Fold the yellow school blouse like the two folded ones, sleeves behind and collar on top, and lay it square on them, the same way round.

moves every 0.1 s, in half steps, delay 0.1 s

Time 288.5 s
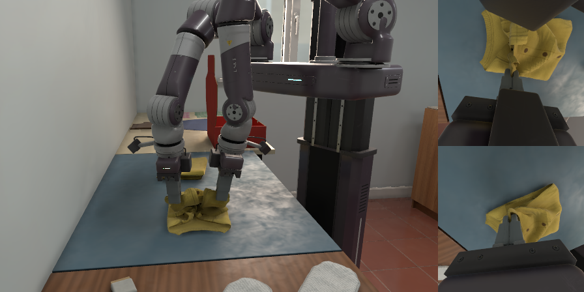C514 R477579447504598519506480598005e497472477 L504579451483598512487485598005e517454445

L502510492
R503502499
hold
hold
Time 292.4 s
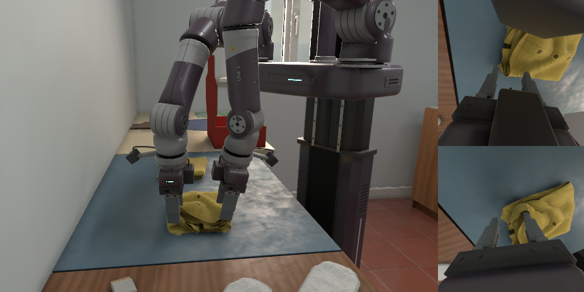C514 R479581435500598521500479598053e499476468 L506581439482596519488479597052e519457430

R502484485498500499500
R503478488496500500500
R503476490
R502474492
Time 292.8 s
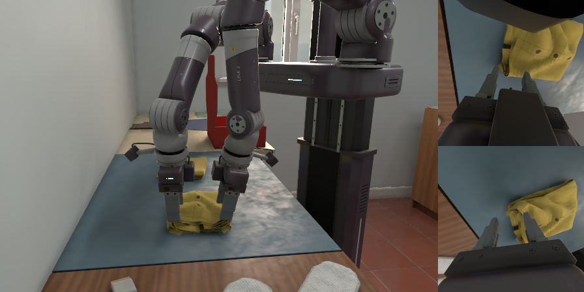C514 R479578431501598519500481598053e500475467 L506581439482596519488479597052e519457430

R502478497498500499500
R500484500
hold
R501498503
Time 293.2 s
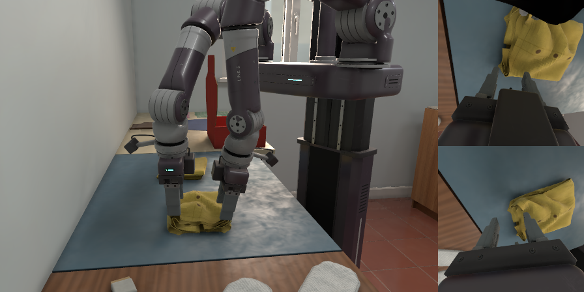C514 R479574430501598518500482598053e500471467 L506581439482596519488479597052e519457430

hold
R501500503
R501512510497498501500 L500502500496500500500
R501524519497496501500 L500506500494500499503
R500532523497494501500 L500510500492500498500
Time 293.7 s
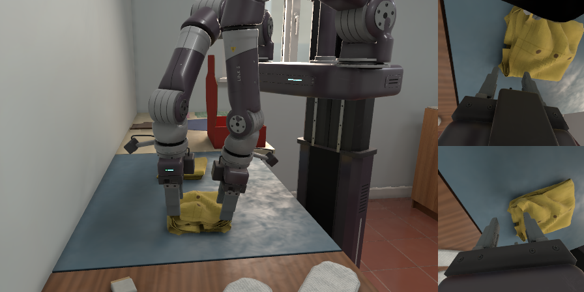C514 R479574430501598518499482598053e500472467 L506581439482596519488479597052e519457430

R500534523497494501500 L503512499493498496500
R501534519496496500500 L501514498495500497500
R501534514496496500500 L503516499495500497500
R502532508496498500500 L500518500494500499500
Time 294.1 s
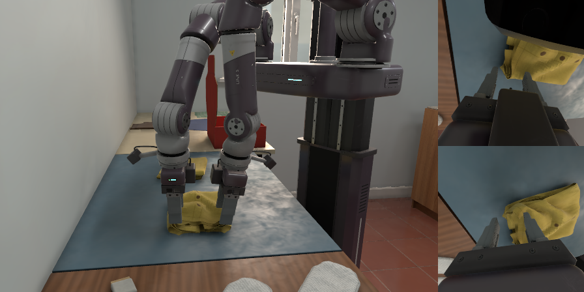C514 R479582435500599515495485599053e499475469 L506584438484598514487484598055e519459433

R501528505 L502518501
R501526503497500501500 L502518501497500498500
R501522503497500501500 L502520501
R502518501497500501500 L501520503
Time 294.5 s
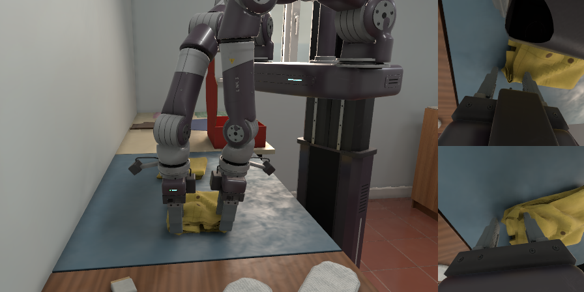C514 R479589436500599513494487599053e499480469 L506588438485598511487487598055e518463434

R500514500497500501500 L501516503498500499500
L502510501
R501504503 L502504501
hold
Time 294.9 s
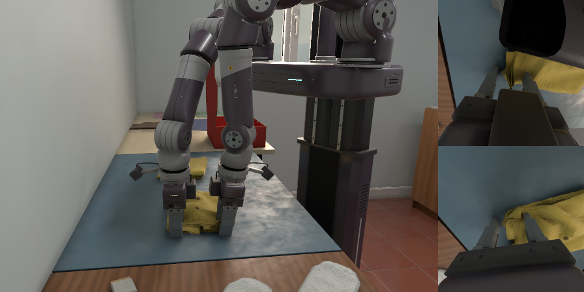C514 R479592436500599512494488599053e499482469 L506592438486599510487489598055e518466435

hold
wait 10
L502504501502500501500
R500504500503500499496 L502504504504500500494
R500504504506500501500 L501504505506500501500
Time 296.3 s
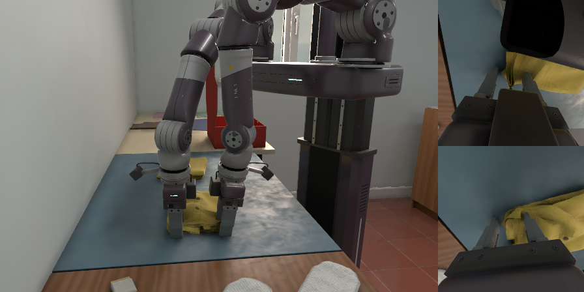C514 R479592436500599512494488599052e499482469 L506592438486599510487489598053e518466435

R499504509506500501493 L501504510506500501495
R500504512506500501500 L500506512506500501500
R500504512504500500495 L500504512506500501494
R499504513507500500500 L501506514508500502500
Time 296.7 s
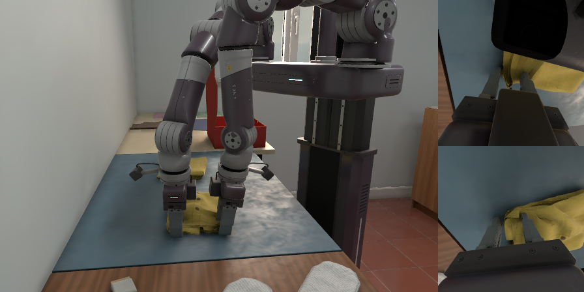C514 R479592436499599516494484599039e499483469 L506592439486598513487485598038e517466434

R498504515507502500494 L501504514509500501494
R500504516509502501500 L500506516511500502500
R498504515509500501495 L500506512511500502495
R499504513509500501500 L499506513512500503500
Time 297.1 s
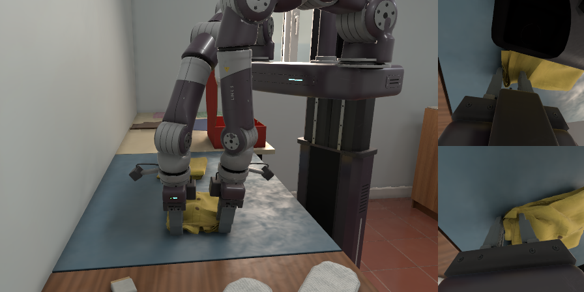C514 R479592437499598520495480598029e499484469 L505592440485597517487481597028e517466433

R499504513511500502494 L499506513512500503494
R499506513512500503500 L498506515512500503500
R499506513513500501495 L499506513514502504494
R499506513513500501500 L500506516516502505500
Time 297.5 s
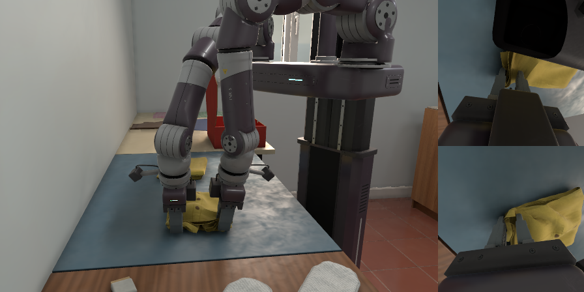C514 R479591438498596527495473596020e500487468 L505591441485596524488474596019e516467430

R499506513511500502490 L499506513515500502490
R498506515508500502490 L500508512511500502490
R500504516506500501494 L501506510506500501495
R503504515504500500494 L500506507502500501495
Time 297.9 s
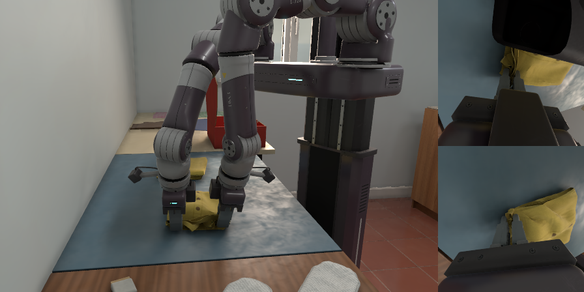C514 R478591440497594533495467594011e500489467 L505591443483593532489466593011e517469426

L501508505500500500495
hold
R501508505
hold
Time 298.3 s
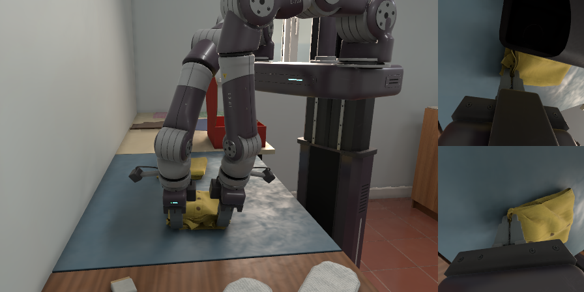C514 R478591441497594534495466594007e500488466 L505591443483593532489465593008e517469426

hold
R500500504497500501500 L501500503497500501500
R500494504496502500500 L502494504496500500500
R500488504494502499500 L500488504493500500500
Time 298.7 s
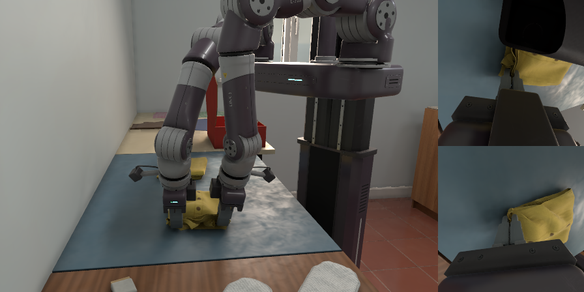C514 R478591441497594533495467594006e500488466 L505591444483593532489466593006e517469426

R500482504492502498490 L499480506491500499500
R500474507492502498500 L499474506490498501500
R500470507493504496500 L500470507490498501490
R502468508493504496500e484448495 L501470510490500501500e497480512
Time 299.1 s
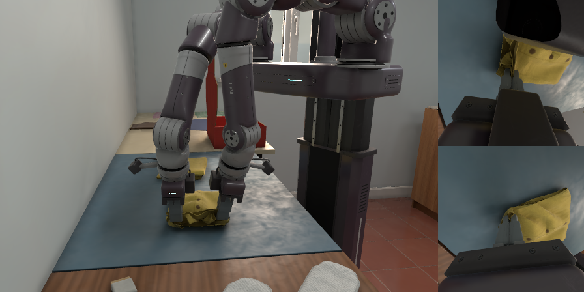C514 R478587442499596528496472596004e498480466 L505587445482595526488472595006e517464430

R500468512493502496500 L501470510488500500500e497466529
R499468513493504496500 L500470512488500500500e504466533
R498466511493504496500 L500468512489500498500
R500470512495504497500 L500470512489498498500
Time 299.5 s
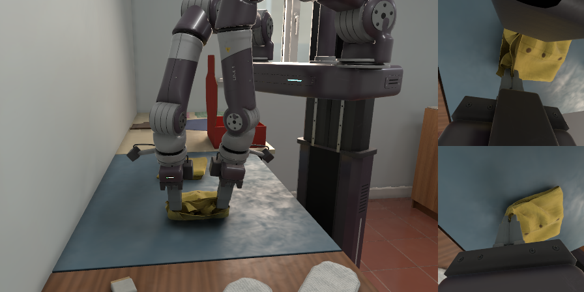C514 R478580443502597523498477597004e495469465 L505580446482597519488479597005e517457436

R500474512495504497500 L501474510491498499500
R500484507 L500484507
hold
hold
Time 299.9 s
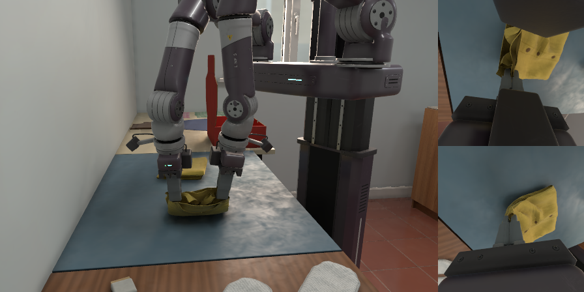C514 R477576445504598520500480598004e493462467 L504576448482597514487484598005e518451441

hold
hold
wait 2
R501490505 L501490505496500500500
R500482507 L500482507
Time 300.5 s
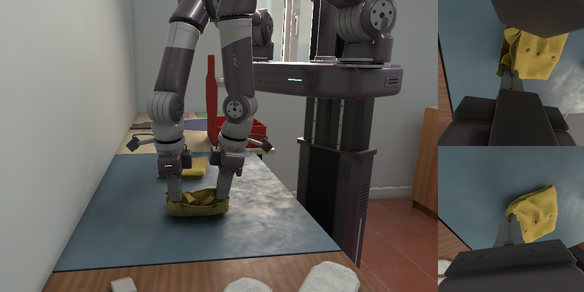C514 R478576445504598520500480598004e493462467 L504576448482597514487484598005e517451441

R499476509498502499500 L499476509494500499500
R500474512 L501476510494500499500
R500472512498502499500 L500472512493500500500
R499470513498502499500 L500470512493500500500
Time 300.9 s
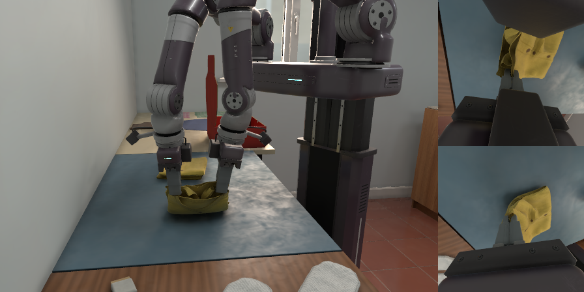C514 R477572446505598520500480598004e493457468 L504572449483598510487487598005e519446446

R499466513498502499500 L499468513494500499500
R499464513498502499500 L498464515494500499500
R499462513498502499500 L500464516494500499500
R500462516498504499500 L501464514494500499500
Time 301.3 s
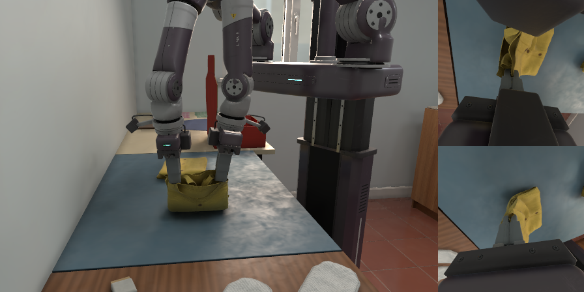C514 R477565449506598518502482598004e492450470 L504565452483598505487492599005e521440451

R500462516498504499500 L500462516
R499462518497504498500 L500462516497500498500
R499462518497504498500 L499462518496500495500
R499460518 L499462518496500495500
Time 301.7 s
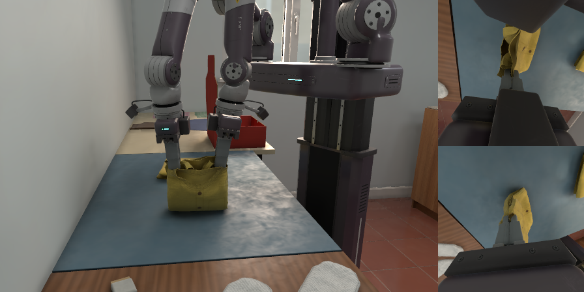C514 R476557452507599515504484599004e491441474 L503557455484599502486496599005e525432456

R500460516498502499500 L498462515498500496500
R499462513498502499500 L499462513
R500462512498502499500 L500464512499500497500
R499462509e503482511 L500464512499500497500e489466507
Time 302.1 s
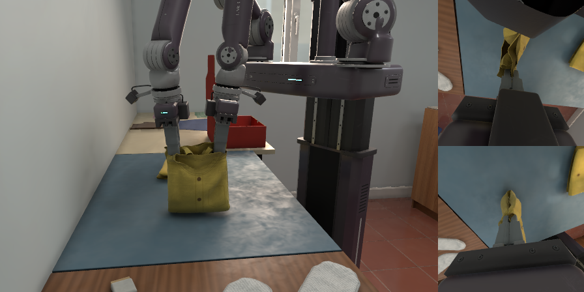C514 R476549456508599513506486599004e492434478 L503549458487599500486498599005e527425459

R501466510 L501468510
R500470507 L501474505499500497500
R501474505 L501474505
R501472503 L503472506
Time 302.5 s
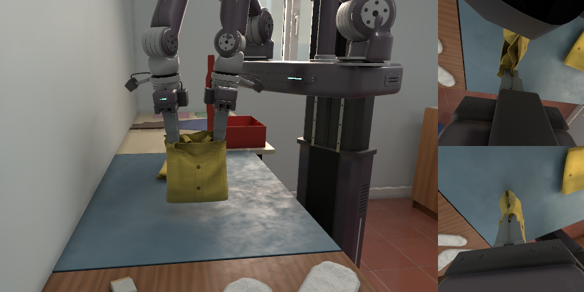C514 R476542458508599513506487599004e493428482 L502543460488599500486499599005e527419461

R501472505 L501472505
R501474505 L501476503
R502480504 L502482501501500498500
L502490501
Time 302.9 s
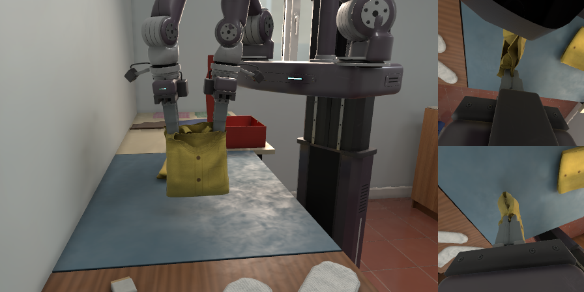C514 R476537458508599513506487599004e494424484 L502537461489599500486499599005e530414462

hold
hold
hold
hold
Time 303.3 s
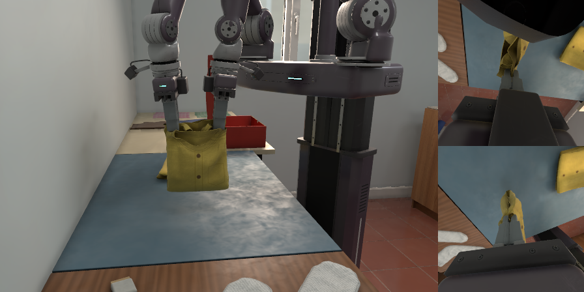C514 R476536458508599513506486599004e494423484 L502536461490599500486498599005e531413462

R502498501
hold
hold
hold
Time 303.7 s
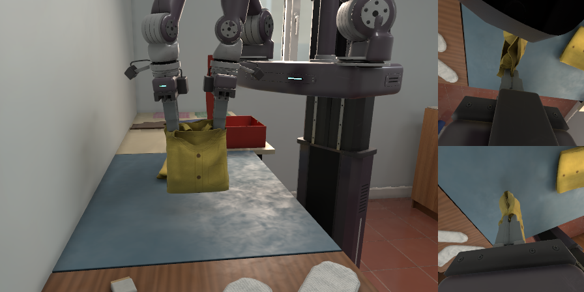C514 R476536458508599513506486599004e494423484 L502536461490599500486498599005e531413462

hold
hold
hold
hold
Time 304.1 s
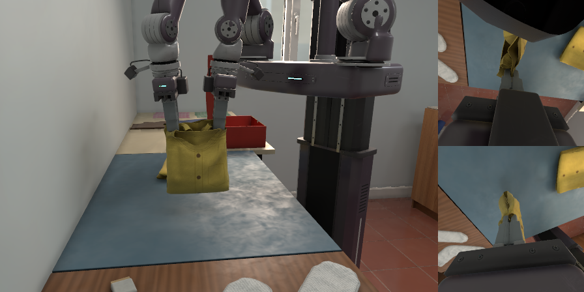C514 R476536458508599513506486599004e494423484 L502536461490599500486498599005e531413462

hold
hold
hold
hold
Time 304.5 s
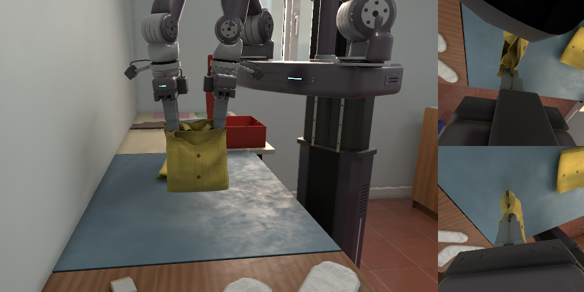C514 R476536458508599513506486599004e494423484 L502536461490599500486498599005e531413462

B498497493
B494491479
B489483461
R499498509498500499500 B485477447
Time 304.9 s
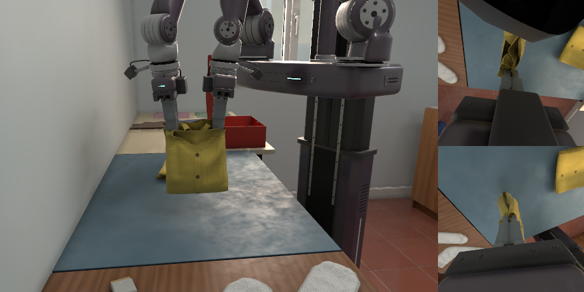C514 R475536462509599513509486599004e494423488 L501536464490599501489498599005e530413464

B481472437
B480470432
B480471433
B482475439
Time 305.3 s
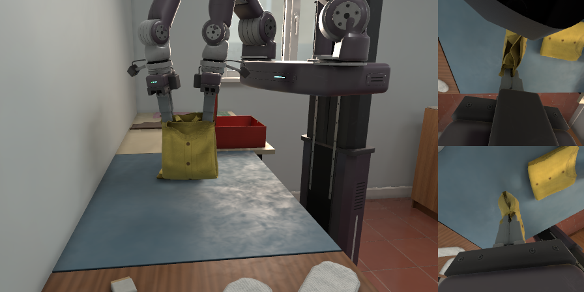C514 R468536494511599511525487596004e491423515 L494536491490599502506498600005e523413485

B486480452
B491486467
L501500494 B496493485
hold
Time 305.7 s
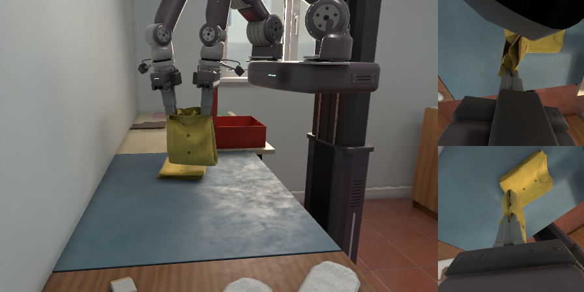C514 R467536520513599509539487591004e493424537 L493536513490599503520499598005e520413503

hold
hold
hold
R504496505
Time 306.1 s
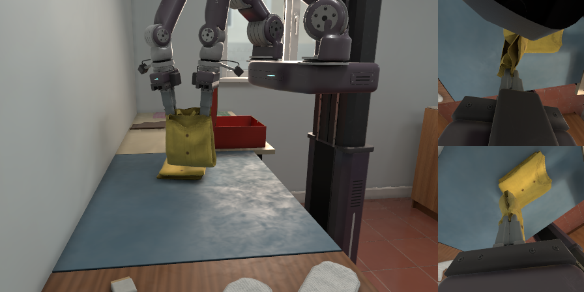C514 R466536520513599509539486591004e493424538 L492536513490599504521498598005e520414504

hold
hold
hold
hold
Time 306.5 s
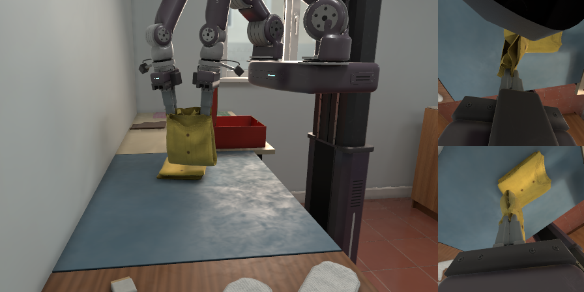C514 R467536521513599509540487591004e493424538 L493536514490599504521498598005e520413504

hold
hold
hold
hold
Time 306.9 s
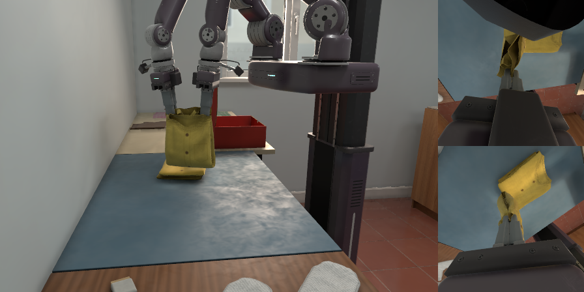C514 R467536520513599509540486591004e493423538 L493536514490599504521498598005e520413504

hold
hold
hold
R496498495500496500500 L497498501500494500500
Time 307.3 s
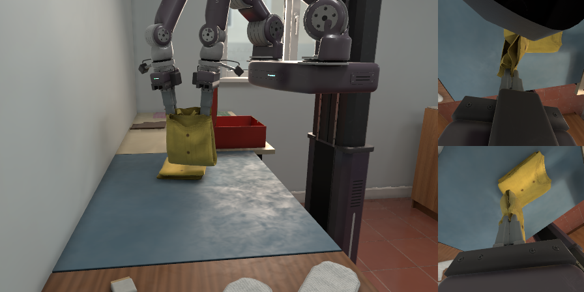C514 R466536520513599509540486591004e493424538 L493536514490599504521498598005e520413504

R490498490499494497500 L491498499499490497500
R487500486498492496500 L488500497498488496500
R486502488497492498500 L487502499498486496500
R485502489497492498500 L488502500499486497500
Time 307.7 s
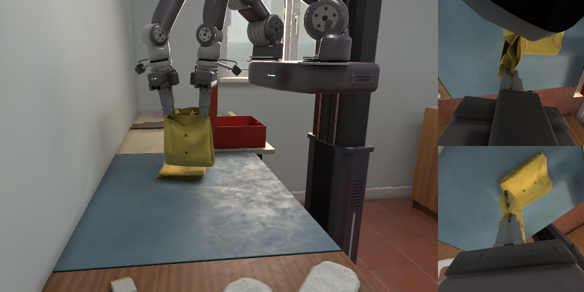C514 R465536518514599509536486592004e492425538 L491536513492600503515499599005e519414504

R487502490497492498500 L490502501498488499500
R488502493497492498500 L492502502497488498500
R491504495497492498500 L491502504497488498500
R491504495497494498500 L493504505497490498500
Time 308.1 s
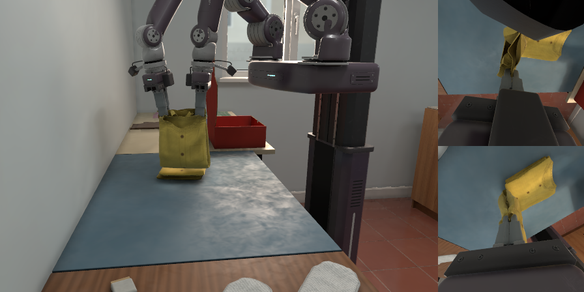C514 R461537516515599508530488595004e490428537 L488537514494600500505500600005e517416505

R493504496497496498500 L495506504497492498500
R496506500495498497500 L497506505
R497508501495498497500 L499506506497496501500
R500510504495500497500 L499510509496498500500
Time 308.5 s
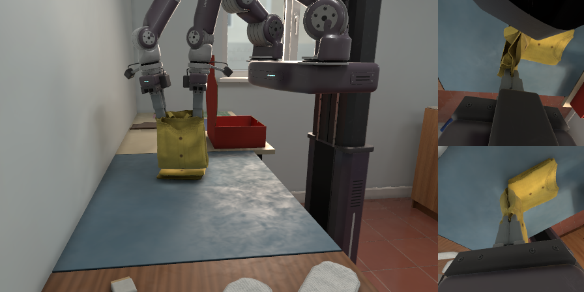C514 R459538516517598506526490596004e488430538 L486538514495600498499502600005e516418506

R503512511494500499500 L501514514494500499500
R503516518492500498500 L502516520494500499500
R503518523492500498500 L503520523496500500500
R502520524492502498500 L502520524497500501500
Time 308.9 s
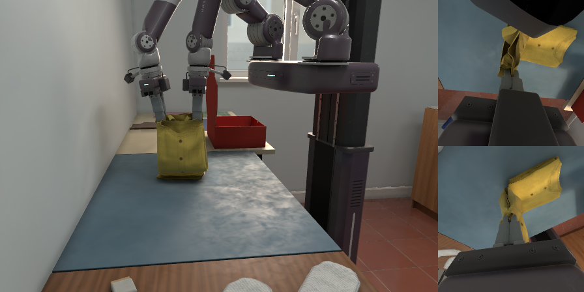C514 R459541518519598501526494596004e486431540 L486541517496600494499506600005e515421510

R501520526494502499500 L502522524496500500500
R503520527494500499500 L501520526496500500500
R504520530495500497500 L503520527496500500500
R503520532497500498500 L503520532497500501500
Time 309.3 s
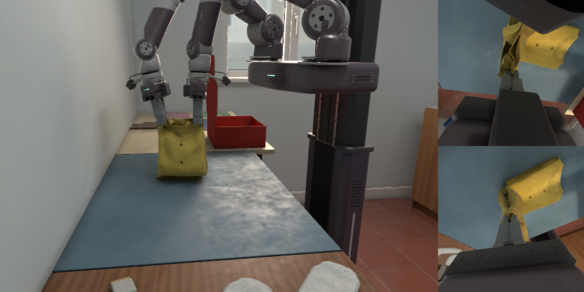C514 R459546523521598496526498597004e483433544 L486546523497600491498509600005e514426516

R501520531496502500500 L503520532497500501500
R501520531496500500500 L504522530
R503522532496500500500 L502522529497500501500
R504520530 L503520532
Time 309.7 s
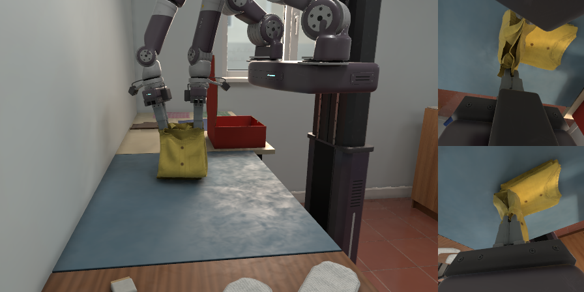C514 R459551530522597493526501596004e480436548 L486551529497599488498512599005e513431521

R503518527498500499500 L502518529
R503512518 L502512517500500500500
hold
L503498499
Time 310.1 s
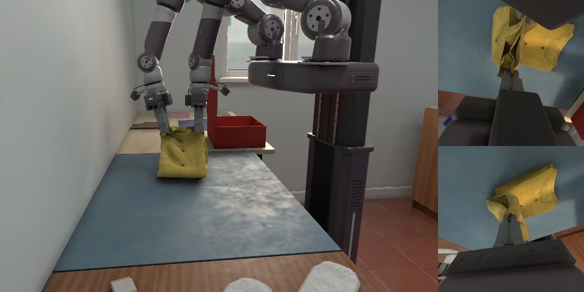C514 R459555536523597491526503596004e477439552 L486555535497599487498513599005e513436526

R502496497
hold
hold
hold
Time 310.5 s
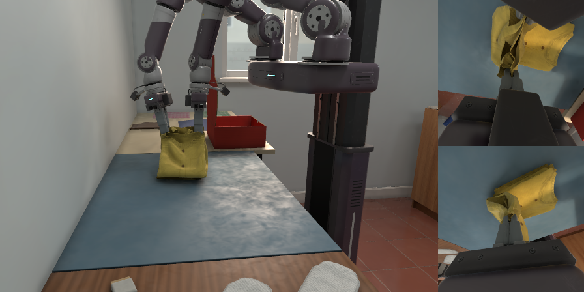C514 R459555536523597491526502596004e477439552 L486555535497599487498513599005e513436526

R502498497
hold
hold
hold
